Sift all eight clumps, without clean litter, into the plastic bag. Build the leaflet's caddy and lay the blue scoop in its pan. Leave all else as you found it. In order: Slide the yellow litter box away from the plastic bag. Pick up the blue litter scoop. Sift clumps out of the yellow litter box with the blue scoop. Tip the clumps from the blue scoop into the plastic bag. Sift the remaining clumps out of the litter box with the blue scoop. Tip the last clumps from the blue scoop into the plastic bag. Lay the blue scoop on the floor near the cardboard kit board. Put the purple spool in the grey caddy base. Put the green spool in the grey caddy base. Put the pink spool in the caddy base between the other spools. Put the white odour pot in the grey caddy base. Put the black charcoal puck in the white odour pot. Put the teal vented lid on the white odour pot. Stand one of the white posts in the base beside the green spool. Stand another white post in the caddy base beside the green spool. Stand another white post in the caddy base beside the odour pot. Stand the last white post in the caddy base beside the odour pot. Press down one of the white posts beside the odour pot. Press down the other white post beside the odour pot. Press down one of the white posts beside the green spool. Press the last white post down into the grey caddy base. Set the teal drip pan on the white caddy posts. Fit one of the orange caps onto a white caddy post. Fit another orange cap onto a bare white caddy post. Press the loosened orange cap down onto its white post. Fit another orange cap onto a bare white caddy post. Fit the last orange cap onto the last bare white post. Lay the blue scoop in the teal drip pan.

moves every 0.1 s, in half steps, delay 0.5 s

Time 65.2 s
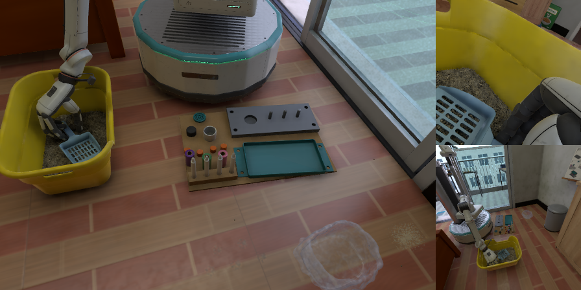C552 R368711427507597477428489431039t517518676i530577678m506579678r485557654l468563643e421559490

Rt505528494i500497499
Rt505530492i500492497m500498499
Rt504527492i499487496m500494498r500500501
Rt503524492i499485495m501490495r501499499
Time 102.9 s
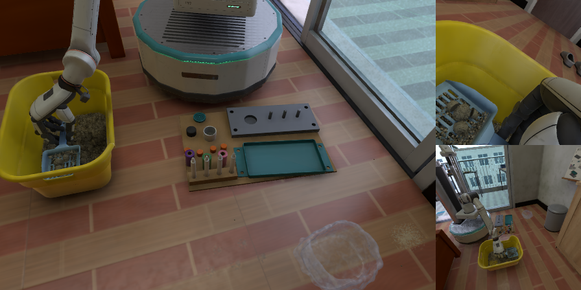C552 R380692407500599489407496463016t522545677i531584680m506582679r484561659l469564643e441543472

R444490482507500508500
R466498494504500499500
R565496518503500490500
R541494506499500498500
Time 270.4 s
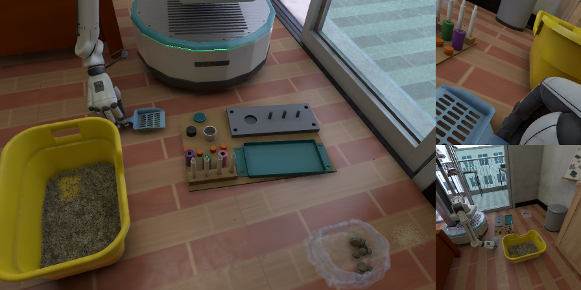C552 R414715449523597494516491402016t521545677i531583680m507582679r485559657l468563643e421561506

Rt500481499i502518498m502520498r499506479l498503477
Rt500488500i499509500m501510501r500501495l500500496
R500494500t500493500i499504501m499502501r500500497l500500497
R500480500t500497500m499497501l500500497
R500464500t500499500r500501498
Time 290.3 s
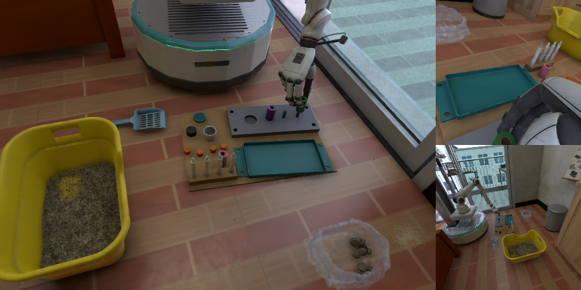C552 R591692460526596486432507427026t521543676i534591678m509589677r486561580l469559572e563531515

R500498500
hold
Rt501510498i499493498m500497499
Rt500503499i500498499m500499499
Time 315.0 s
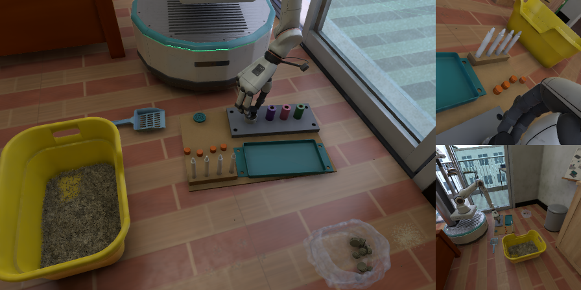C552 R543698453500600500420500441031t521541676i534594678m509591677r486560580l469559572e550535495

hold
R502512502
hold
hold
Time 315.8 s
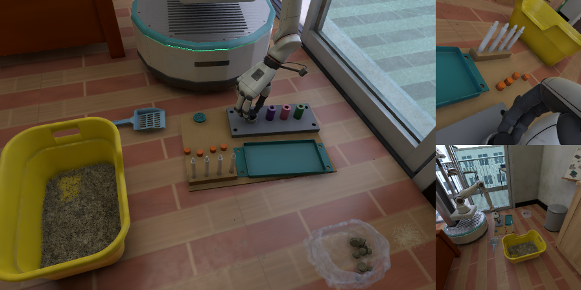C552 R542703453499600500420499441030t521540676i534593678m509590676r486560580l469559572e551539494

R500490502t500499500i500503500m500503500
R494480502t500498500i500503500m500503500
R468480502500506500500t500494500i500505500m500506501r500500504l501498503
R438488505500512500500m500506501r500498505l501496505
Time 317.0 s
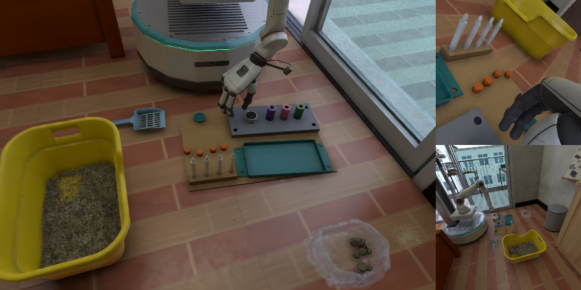C552 R523701455500600501413501451047t521532676i534601678m509600677r486556589l469556580e539535487

R438506505498512502500
R460504504500508502500
R482500501
hold
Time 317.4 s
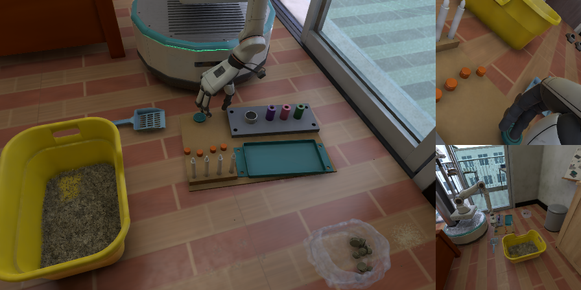C552 R503704456501600501407501464047t521532676i534601678m509600677r486557593l470556582e527536479

R500498498
hold
hold
hold
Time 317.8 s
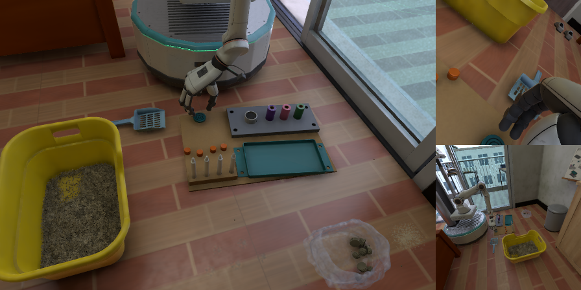C552 R491705458501600501404501471047t521532676i534601678m509600677r486557594l469556584e520537476

R500520500t500494500i500506500m500507500
R502540500t500492500i500508500m500509500
R502548502
R502540500
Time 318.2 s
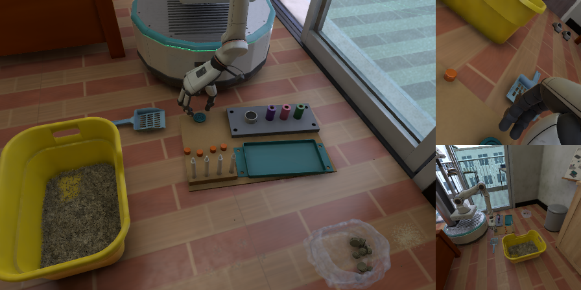C552 R491705457500600501404500471047t521532676i534601678m509600677r486557594l469556584e520538476

R500524500
hold
Rt501500501
hold
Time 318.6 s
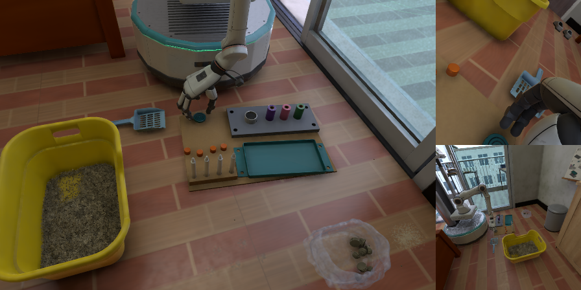C552 R491711457500600501404500471060t521526676i534607678m509607678r486557594l469556584e520542475

Rt502500501i500501501
R500502502
R500500502
Rt502500500
hold
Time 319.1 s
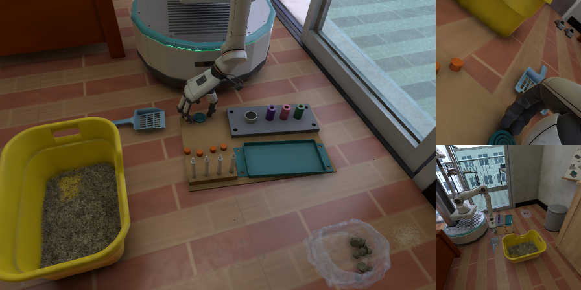C552 R491714457500600500404501471063t520524676i534608678m509609678r486557594l469556584e521547474

hold
R500498500t501506500i500494500m500495501
R500496500t500511500m500489501
Rt500505499i500494499
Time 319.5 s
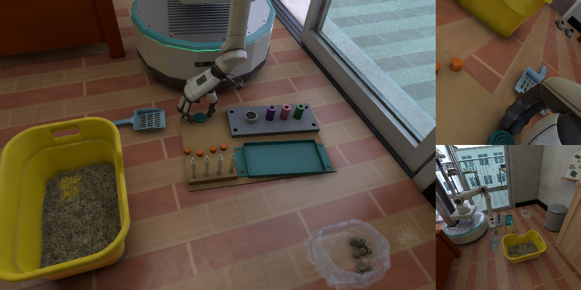C552 R491714457500600500404500471063t521525677i534608678m509609678r486557594l469556584e521547474

Rt499504500i500494500
Rt500503500i500497500m500499499r500500499
R500496500t501512498i499495499m500496498r500501496l501500498
R504484500500498500500t502519496i499492498m500493497r500500496l501501496
R514472501500494500500t502520495i499491498m500492497r500500496
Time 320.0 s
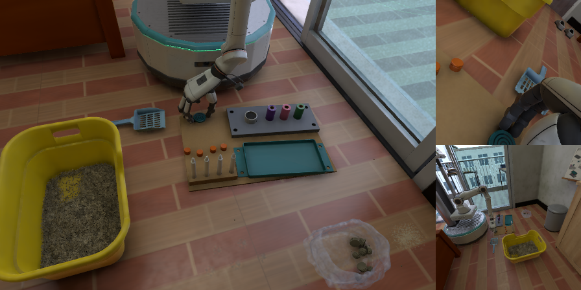C552 R491714457500600501404500471048t522532677i534603678m509600679r486557594l469556584e521546474

R538470496498482500500t501520496i499488498m500490497r500500496l501501496
R560474493500470500500r500500496l501501497
R574476494500464500500t501519496r500501496l501501497
R576478494500464500500i499489498r500501496l500501497
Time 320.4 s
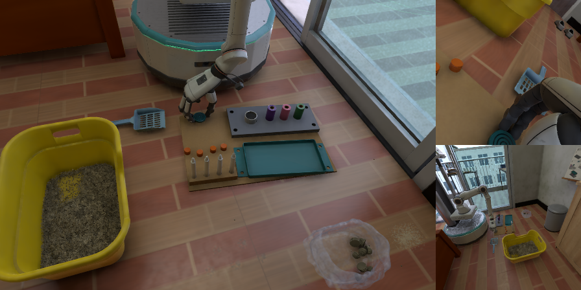C552 R491713457500600501404500471045t522534677i534601678m509599678r486557591l470556582e521545474

R576478494500462498500t501517496i499491498m500492498r500501496l500501497
R576478494500462498500t501515496i499492498m500493498r499501496l500501497
R576478494500464498500t501513497m500494498r499501496l500501497
R578476492500462498500i499493498r499501497l500501497
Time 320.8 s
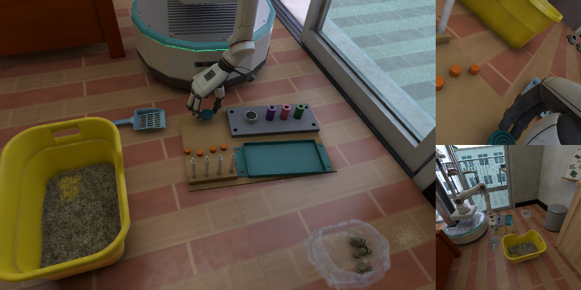C552 R501707456499600500410500456044t521534677i534600678m509598678r486557587l470557578e526541478

R576476492500462498500t501517497i498491498m500493498r500502498
R578476492500462498500t502520496i498490498m500492498l500500499
R572480493500464498500r500502499
R566486493500468496500i499489498m500491497
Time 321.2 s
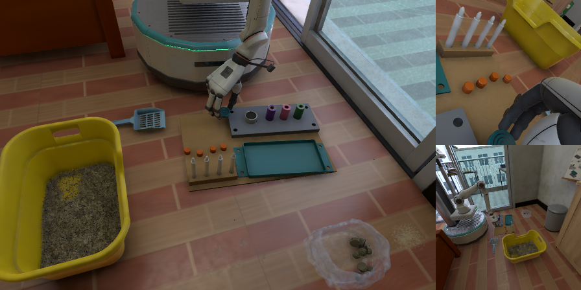C552 R520702455499600500428499430044t521534676i534600678m509598678r486559582l469559574e538535486

R544506496502480496500i499489498
R520524499500490498500t501518496i499490498m500492498
R504522500
Rt501516496
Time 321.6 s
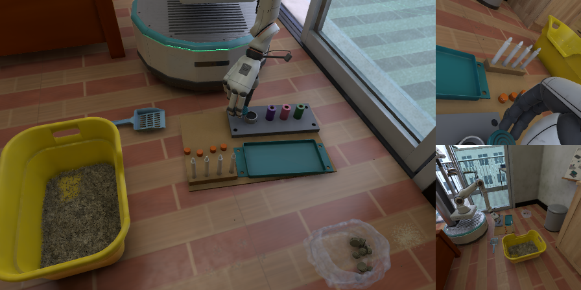C552 R535698454499600500448499415044t522534677i534600678m509598678r486560580l469559572e543532491

R500498498500500498500i498491498m499493498
Rt501515497
R498500500
R494508500t502518496i499490498m500492497
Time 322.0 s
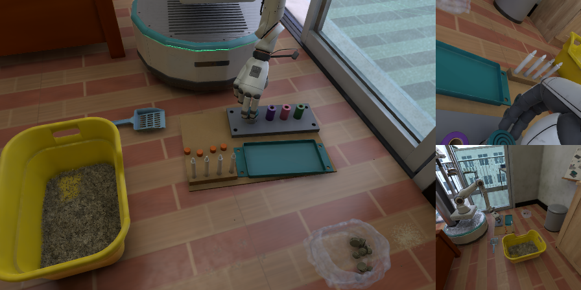C552 R543700453499600500460500408044t522534677i534600678m509598678r486561579l469559572e546533493

R490518500
R494522500t502519496
R498520500i499489498
Ri499490498
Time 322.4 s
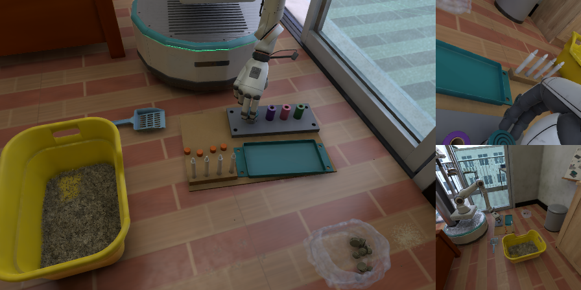C552 R543701453500600500460500408044t522534676i533600678m508598678r486561579l469559572e546533493

R496512502t501520495m500492498
hold
hold
R496504502t501516497i499493499m500494499
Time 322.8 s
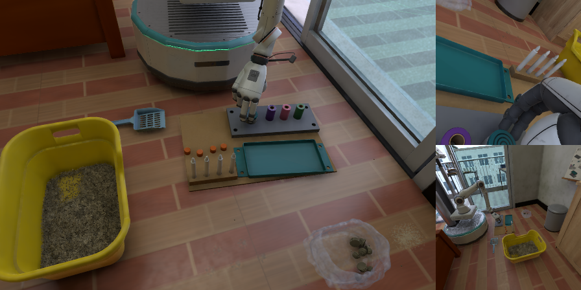C552 R542704453500600500460500408044t522533676i534599678m508597677r486561579l469559572e546537491

R496500500t500505500i500498500m500498500
Rt500499500i500501500m500501500
R498500500t500499500
R498488502t500499500i500502500m500502500
R498478502t500499500i500503500m500503500
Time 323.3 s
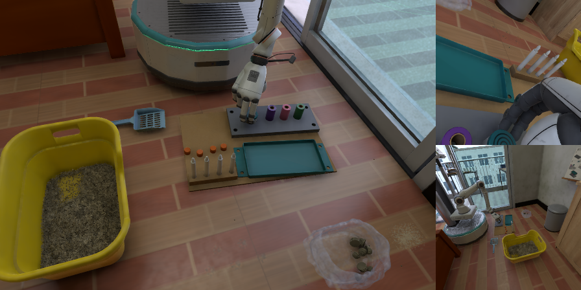C552 R542704453500600500460500408044t522533676i534598678m509596677r486561579l469559572e546537491

R500480500t500495500i500506500m500507500r500499502l500499502
Rt499496500m500508500r500496505
Rr500497509l501497507
Ri499502500r500499506l501499504
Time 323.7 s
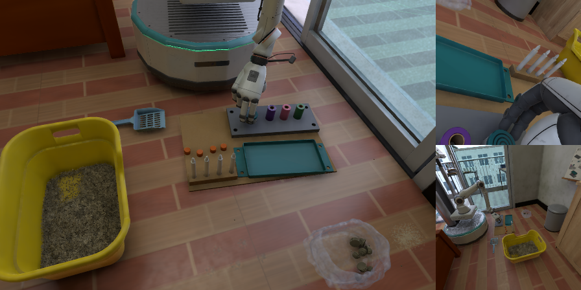C552 R542704453500600500460500408048t522530677i534600678m509598677r486561579l469559572e546537491

R498498498t500504500i499497500m500498500r500500510l502498510
R494488490502500494500t500510500i500491500m500492500l501499507
R491478478503500488500t500513500i500488500m500489500
R482474455505498478500t500511500i500488500m500489500r500500501
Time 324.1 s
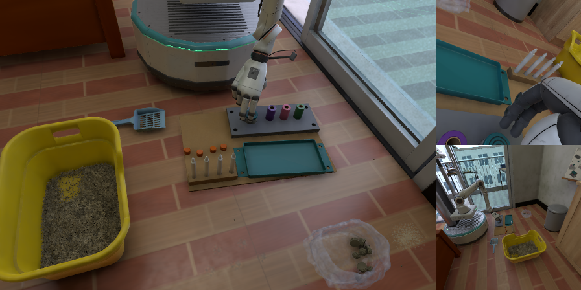C552 R542701453500600500460500408059t522526677i534606678m509606677r486557584l469558575e545534492

R477474439507496470500t500501500i500499500m501500500
R473472433507492472500t500499500i500499500m500500501
R473470433505488478500t500503500i500498500m500496500
R473470433503486480500t500507498i499495499m500495499r500500498l500500499
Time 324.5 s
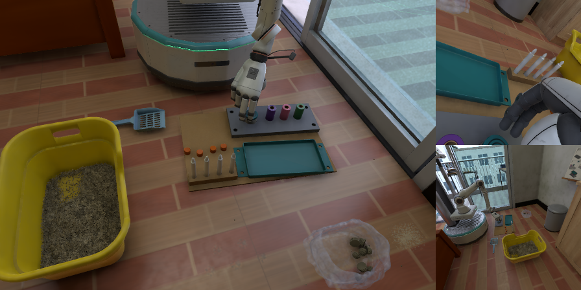C552 R541700451502600501460502408048t522532677i534601678m509602677r486557594l470556584e544533491

R475472437501480486500t500501500i500499500m500499500r499500500l501500500
R477472435496474490500t500502500i500499500m500499500
R479472435494472494500t499497501i500501501m500500501r500500501
R479470435492468498500t500502500i500499500m500498500
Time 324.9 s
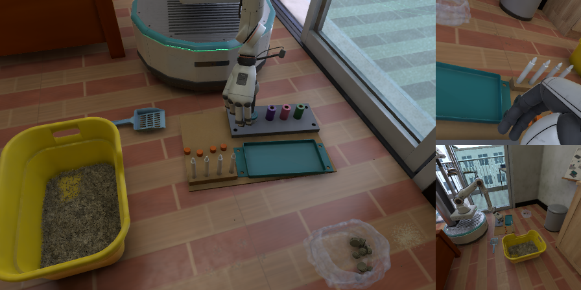C552 R536693437521597507468514406036t522538677i534594678m509596678r486557594l470556585e522526483

R481470437490466502500t501510498i499494499m500495499r500500497l500500497
R481474441488466503500t500501500i500499500m500499500r500499500l499500500
R483476445488464503500r500500501l500500501
R486476449488464505500r500500502
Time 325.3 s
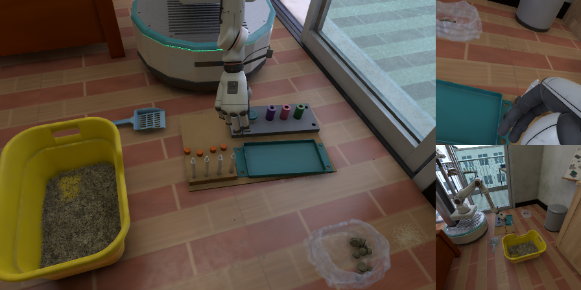C552 R532689425527596511483516403030t522541676i534592678m509593678r485557594l470556585e511524480

R488476451488466507500
R486478453488466509500
R486480455490466510500
R488480455489466512500
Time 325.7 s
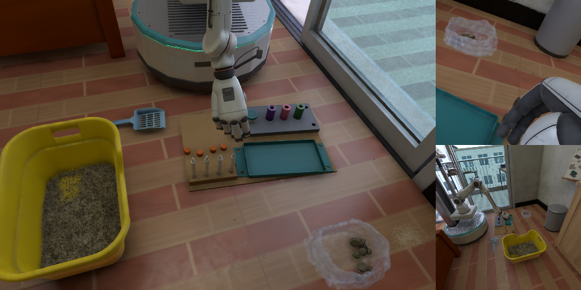C552 R527683410521597510512508401025t522544676i533590678m509590678r486556593l469555584e501525479

R490480457489468514500
R490482461489470514500
R492492468491474512500
R495514480496484506500
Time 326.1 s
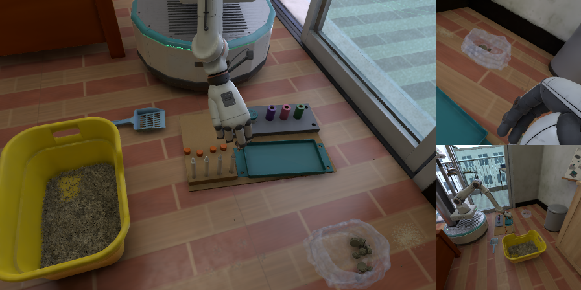C552 R524679401513599507534502406028t521542676i533591678m509591678r486557594l470556585e498526478

R496526492498494502500
R498518498
R500502500498500500500
hold
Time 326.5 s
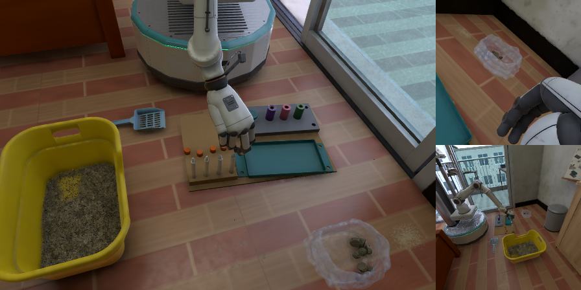C552 R521675391502600501555500417028t521542676i533591678m509591678r486557594l470556585e496527477

hold
R496512494
R492528490
R494544494
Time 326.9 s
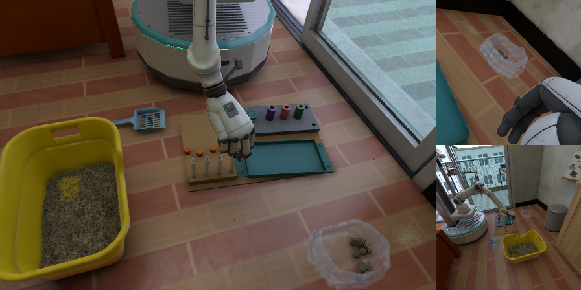C552 R520679390500600500560500420028t521542676i533591678m509591678r486557594l470556585e495532475

R498550498
R500546500
R500534500
R500516498
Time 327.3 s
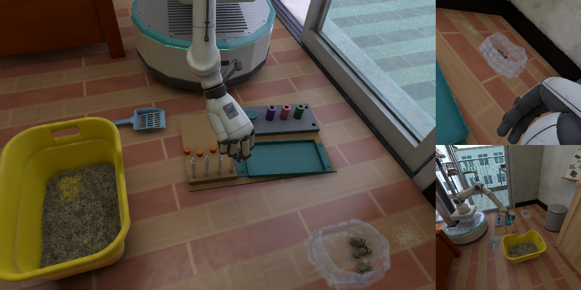C552 R520681389500600500560500420028t521542676i533591678m509591678r486557594l470556585e495533474

hold
R500498500
hold
R500498500
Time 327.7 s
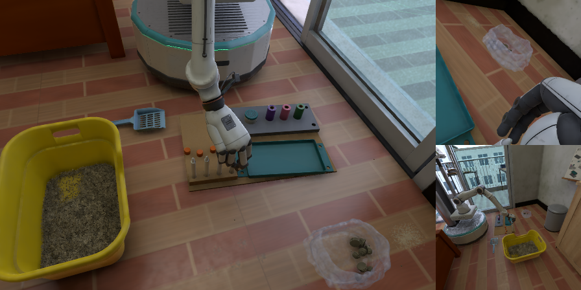C552 R519692388500600500560500420028t521542676i533591678m509591678r486557594l470556585e495543470

hold
Rt500503500i500497500m500497500
Rt500505500i500495500m500495500
Ri500494500m500495500
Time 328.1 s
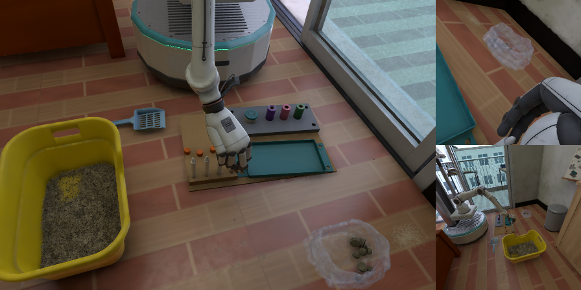C552 R519693388500600500560500420028t521542676i533591678m509591678r486557594l470556585e495543470

Rt500504500i500494500m500495500
Rt500504500i500494500m500495500
Rt500504500i500494500m500495500
Rt500504500i500494500m500495500
Rt500499500i500499499m500495500
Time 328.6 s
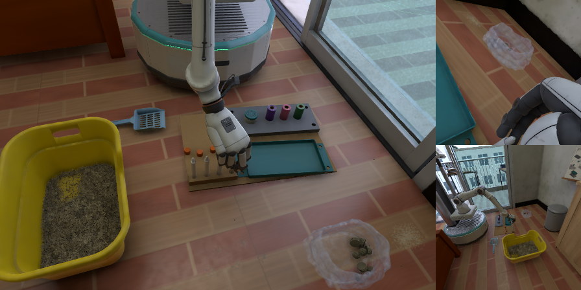C552 R519693388500600500560500420021t522546676i533587678m509588678r486557594l470556585e495543470

Ri500500499m500495500
Rm500495500
Rt500504499i500497499m500499499l500500499
Rt501510498i499494499m500499498r500501497l500500497
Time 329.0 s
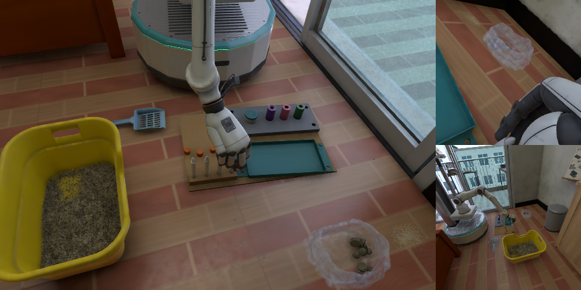C552 R519693388500600500560500420011t521549677i534581679m509581678r486557594l470556585e495543470

Rt501514496i498492498m500497497r500500496l501500496
Rt502514496i498492497r500500496l501501496
Ri498490497m499496499r500500496l501501496
Rr500500496l501501496
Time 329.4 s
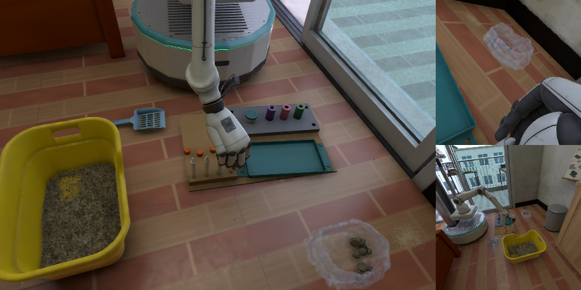C552 R519693388500600500560500420009t521548677i534581678m509575678r486557594l470556585e495543470

Ri498490497m500499500r500501496
Rt504512497r500501496l500501497
Ri497490496r500501496l500501497
hold
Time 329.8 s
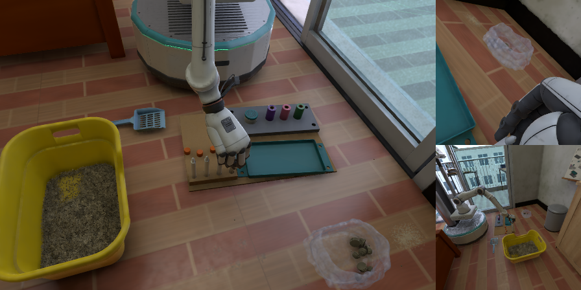C552 R519693388500600500560500420004t520552676i534581678m509573675r486557589l470556580e495543470

R500496500r500501496l500501497
R500478500
R502454502
R514432509500498500500t505511497i498488496r499502498l500501499
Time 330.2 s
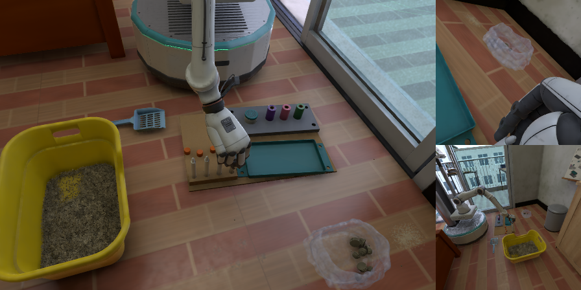C552 R519693388500600500560500420003t520553676i534580679m509572676r486558584l470558576e495543470

R529426521500494500500
R556452541500490500500
R579488558502486500500
R591508566502484500500
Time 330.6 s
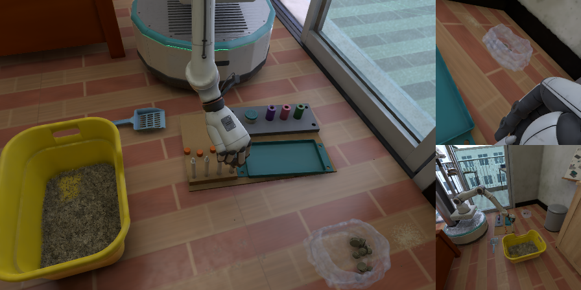C552 R519690388500600500559500420003t520553676i534581679m509572676r486559581l469559573e495542471

R593506567502482500500
R591506564502482500500
R589506564500484500500
R591506564500484498500
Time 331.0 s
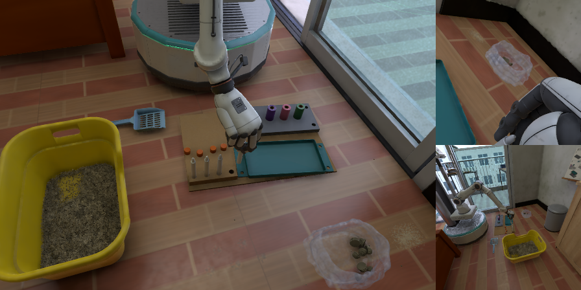C552 R531678396500600499565500424003t520553676i535580679m509572676r486560580l469560572e501529476

R591506564500484498500t506511497r500501499
R591506564500484498500
R589506564500484498500
R589506564502484498500
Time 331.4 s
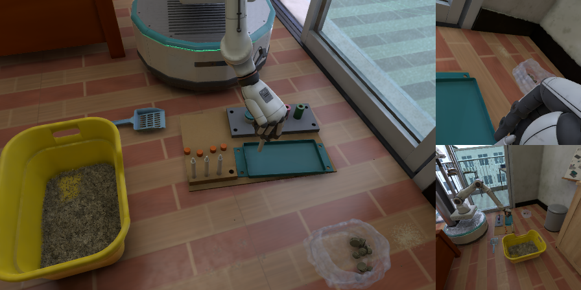C552 R548680408499600500573500432003t520553676i535580679m509572676r486560580l469560572e509527478

R591506566502484498500
R591506564500484498500
R589506562500484498500
R583504558500484498500
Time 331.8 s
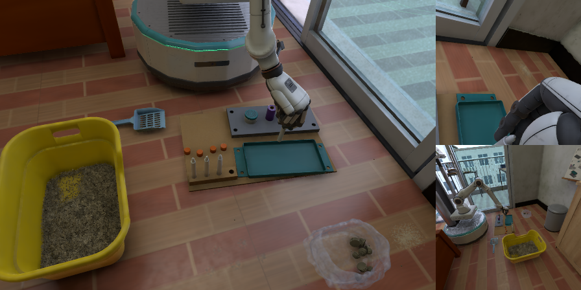C552 R568681422499600499581500441003t520553676i535581679m509572676r486561579l469560572e521526482

R581502556500486498500
R562502545500488498500
R541502530500492498500t506511496i497487495
R519500513
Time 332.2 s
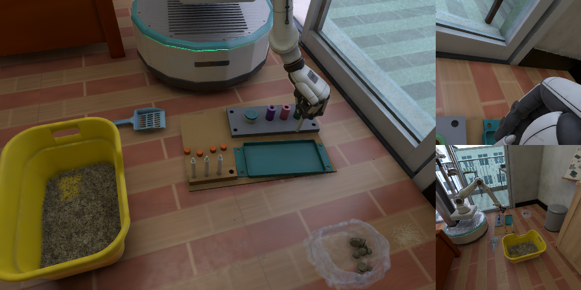C552 R591684437499600500588500452003t520553676i535581679m509572676r486561579l469560572e535527489

R506498504
hold
hold
hold
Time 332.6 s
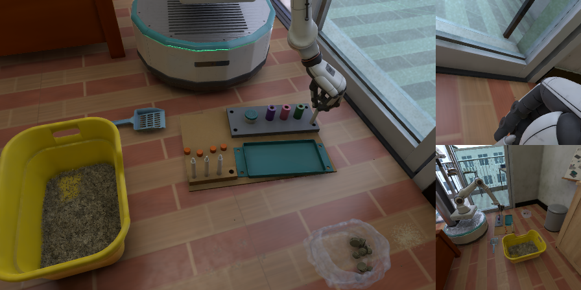C552 R605685447499600499592500460003t521553676i535580679m509572676r486561579l469560572e543528493

hold
hold
R498496502
hold
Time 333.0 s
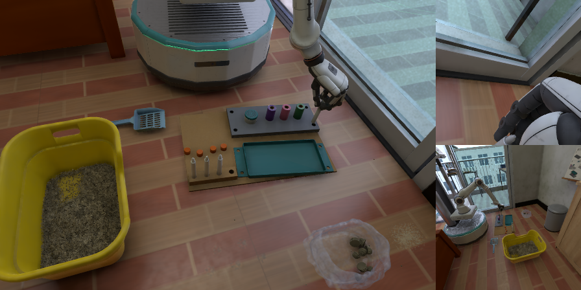C552 R605685447500600500592500460003t521552676i535580678m509572675r486561579l469560572e543529494

Rt507511497
hold
R502500498
R506508494
R510516490
R504516494
